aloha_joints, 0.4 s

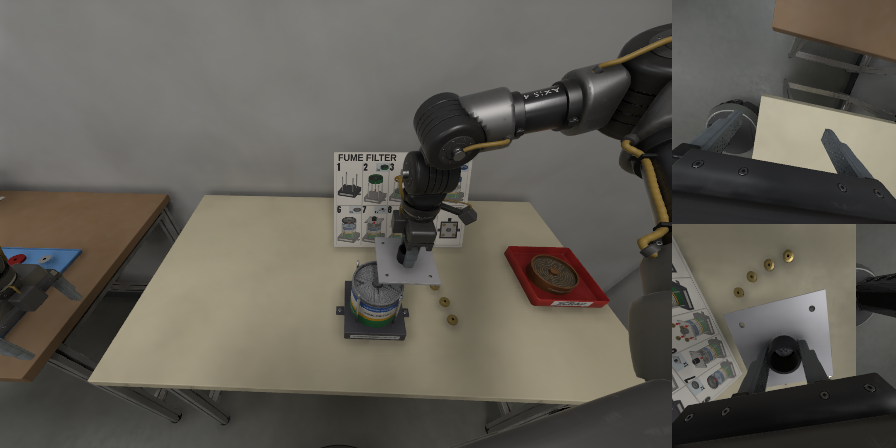R joints 113 37 -116 121 -72 10 -83, 458 -260 1067, 0 0 -100, -96 27 0, 39. L joints 108 57 -122 96 -73 8 21, 501 470 1012, 0 0 -100, 96 -28 0, 110. Torso joints 820. Base. Camera 130 -19 1520, 70 -17 -69, -24 -97 0
[1.893, 0.990, -2.132, 1.670, -1.267, 0.141, 0.366, 1.00, 1.980, 0.650, -2.017, 2.110, -1.248, 0.181, -1.447, 0.36, 0.820, 0.000, 0.000, 0.000]

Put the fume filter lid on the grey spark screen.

[1.893, 0.990, -2.131, 1.672, -1.267, 0.141, 0.369, 1.00, 1.939, 0.506, -1.980, 2.125, -1.214, 0.160, -1.284, 0.27, 0.820, 0.000, 0.000, 0.000]
